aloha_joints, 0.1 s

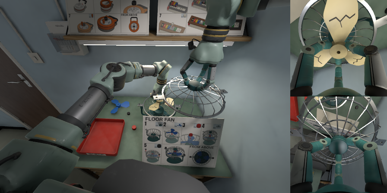R joints 136 21 -115 90 -81 105 -61, 466 -103 1330, 0 0 -100, -6 -100 0, 41, tips 0 -29 146, 25 14 145, -25 14 145. L joints 96 4 -108 54 -103 94 122, 623 31 1068, 1 0 -100, -22 98 -1, 37, tips 0 26 145, 23 -13 145, -23 -14 145. Torso joints 497. Base. Head 13 41. Camera 111 17 1540, 74 17 -66, 22 -98 0
[1.676, 0.075, -1.887, 0.939, -1.801, 1.644, 2.124, 0.26, 0.000, 0.026, 0.145, 0.023, -0.013, 0.145, -0.023, -0.014, 0.145, 2.382, 0.371, -2.014, 1.579, -1.410, 1.826, -1.073, 0.29, 0.000, -0.029, 0.146, 0.025, 0.014, 0.145, -0.025, 0.014, 0.145, 0.497, 0.000, 0.000, 0.000, 0.223, 0.711]

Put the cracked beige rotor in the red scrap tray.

[1.739, 0.286, -1.867, 1.323, -1.868, 1.563, 2.337, 0.15, 0.000, 0.004, 0.135, -0.004, 0.001, 0.130, 0.004, 0.003, 0.130, 2.383, 0.370, -2.013, 1.578, -1.410, 1.827, -1.073, 0.18, -0.001, -0.002, 0.133, -0.007, -0.005, 0.125, 0.008, -0.006, 0.123, 0.497, 0.000, 0.000, 0.000, 0.221, 0.710]
